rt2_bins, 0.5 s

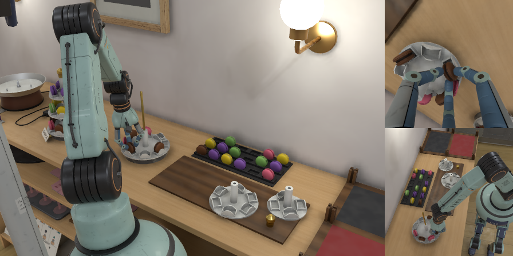R 243 -381 922, -1 -11 -99, 91 41 -6, 22, tips 0 -20 146, 17 9 147, -16 9 147. Base. Camera -681 469 1656, 53 -70 -48, -80 -59 -1

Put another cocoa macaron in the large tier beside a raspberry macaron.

0 128 128 126 128 128 128 220 128 128 128 131 130 129 125 129 129 128 128 128
